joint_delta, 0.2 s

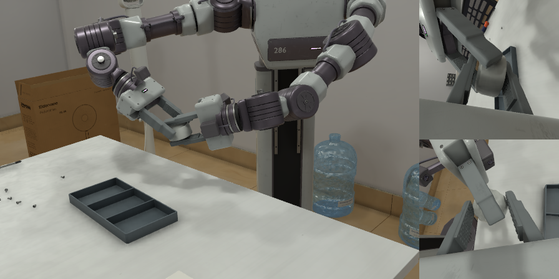R joints 54 75 -47 92 -61 33 -122, 520 -339 149, 34 75 -57, 86 -49 -15, 53. L joints 81 -19 -127 39 26 39 -162, 512 -368 137, -23 -94 -25, -2 27 -96, 38. Torso joints 620. Camera 1524 -270 488, -94 0 -34, 1 100 -4

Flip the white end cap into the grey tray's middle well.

R500500500501500499501490 L536555489583521479503516
